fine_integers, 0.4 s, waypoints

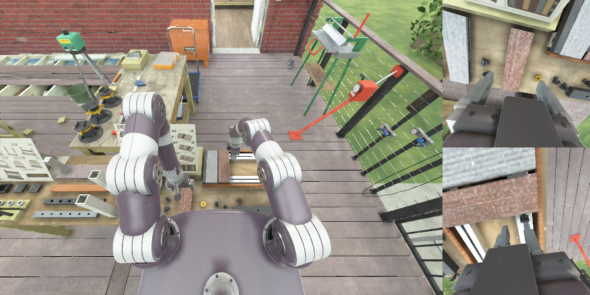R 545 -77 81, 0 0 -100, 100 0 0, 32. L 309 195 142, 0 0 -100, 2 -100 0, 94. Base. Head 0 55. Camera 15 0 923, 57 0 -82, 0 -100 0
54473,-7741,8084,22174,22218,1,3207,30885,19546,14211,31383,278,69,9388,0,0,0,-2,9583

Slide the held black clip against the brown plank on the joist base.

56500,-7860,5490,22158,22189,36,3207,30898,19554,14201,31397,277,60,9388,0,0,-1,-13,9584
